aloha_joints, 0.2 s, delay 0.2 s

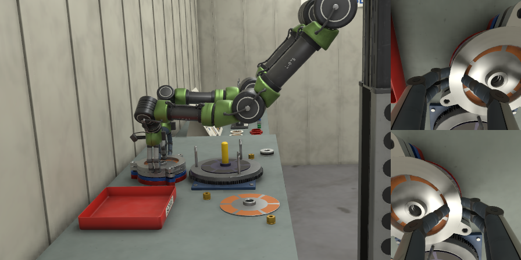R joints -6 36 59 42 -89 98, 679 -78 66, 1 4 -100, -1 -100 -4, 16, tips 0 -18 144, 12 15 146, -12 15 146. L joints -6 37 58 42 -89 97, 680 81 65, 1 -3 -100, 0 -100 3, 16, tips 0 18 143, 12 -16 146, -12 -16 146. Torso joints 673. Base. Camera 301 1611 519, 15 -97 -20, -99 -14 -6
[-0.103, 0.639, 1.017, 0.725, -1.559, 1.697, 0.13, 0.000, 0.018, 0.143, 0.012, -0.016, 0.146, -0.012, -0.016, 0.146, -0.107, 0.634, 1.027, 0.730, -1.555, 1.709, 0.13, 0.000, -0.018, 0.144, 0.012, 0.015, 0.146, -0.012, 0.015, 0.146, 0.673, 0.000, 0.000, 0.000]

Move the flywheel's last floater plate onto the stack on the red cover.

[-0.100, 0.645, 1.002, 0.729, -1.557, 1.691, 0.18, 0.000, 0.021, 0.143, 0.012, -0.019, 0.146, -0.012, -0.020, 0.146, -0.108, 0.637, 1.013, 0.727, -1.550, 1.704, 0.18, 0.000, -0.022, 0.144, 0.012, 0.019, 0.147, -0.012, 0.019, 0.147, 0.673, 0.000, 0.000, 0.000]
